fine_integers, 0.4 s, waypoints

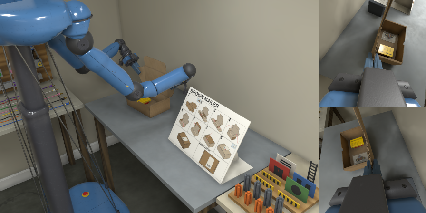R 626 -143 969, 8 72 -69, 99 -11 0, 6. L 616 176 969, 13 -71 -69, -98 -18 0, 6. Base. Camera -456 -1480 1803, 52 70 -49, 79 -62 -6
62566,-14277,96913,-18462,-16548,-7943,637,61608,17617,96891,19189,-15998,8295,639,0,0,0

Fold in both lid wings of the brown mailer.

59707,-13073,96777,-23287,-11579,-10192,0,58774,16271,96763,23919,-10807,10475,0,-4,-2,3
